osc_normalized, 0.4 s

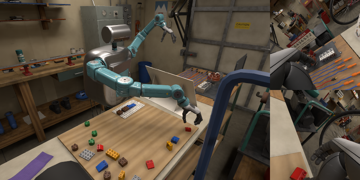R 716 -195 79, 0 0 -100, 95 31 0, 44, tips 15 17 124, 24 76 125, 6 76 125. L 347 478 408, 0 0 -100, -100 0 0, 96, tips 15 12 123, 21 -106 124, 4 -106 125. Base. Camera 760 -1003 657, -40 80 -45, 89 46 1

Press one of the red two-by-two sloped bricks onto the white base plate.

[-0.009, 0.003, -0.090, 0.000, 0.000, -0.022, 0.08, 0.000, 0.000, 0.000, 0.000, 0.000, 0.000, 0.000, 0.000, 0.000, 0.000, 0.000, 0.000, 0.000, 0.000, 0.000, -1.00, 0.000, 0.000, 0.000, 0.000, 0.000, 0.000, 0.000, 0.000, 0.000, 0.000, 0.000, 0.000]
